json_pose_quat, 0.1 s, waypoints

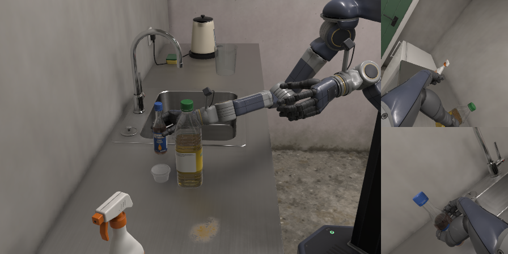R 716 -432 104, 96 10 -26, 12 -99 5, 38, tips 15 21 124, 22 73 125, 4 74 125, -13 73 121, -27 70 109. L 572 -42 317, 60 -78 -18, -79 -61 1, 96, tips 15 12 123, 21 -106 124, 3 -107 126, -12 -107 122, -28 -104 102. Camera 1326 552 729, -53 -70 -47, -79 62 -4
{"right": {"position": [0.716, -0.432, 0.104], "rotation": [0.016, -0.792, -0.061, -0.608], "gripper": 0.038, "thumb": [0.015, 0.021, 0.124], "index": [0.022, 0.073, 0.125], "middle": [0.004, 0.074, 0.125], "ring": [-0.013, 0.073, 0.121], "little": [-0.027, 0.070, 0.109]}, "left": {"position": [0.572, -0.042, 0.317], "rotation": [0.285, 0.689, -0.336, 0.575], "gripper": 0.096, "thumb": [0.015, 0.012, 0.123], "index": [0.021, -0.106, 0.124], "middle": [0.003, -0.107, 0.126], "ring": [-0.012, -0.107, 0.122], "little": [-0.028, -0.104, 0.102]}}

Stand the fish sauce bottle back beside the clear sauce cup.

{"right": {"position": [0.710, -0.379, 0.105], "rotation": [0.062, -0.784, -0.120, -0.606], "gripper": 0.023, "thumb": [0.018, 0.061, 0.109], "index": [0.021, 0.050, 0.119], "middle": [0.004, 0.061, 0.122], "ring": [-0.012, 0.066, 0.120]}, "left": {"rotation": [0.287, 0.689, -0.338, 0.574], "index": [0.021, -0.106, 0.125], "middle": [0.004, -0.107, 0.126], "little": [-0.028, -0.105, 0.102]}}
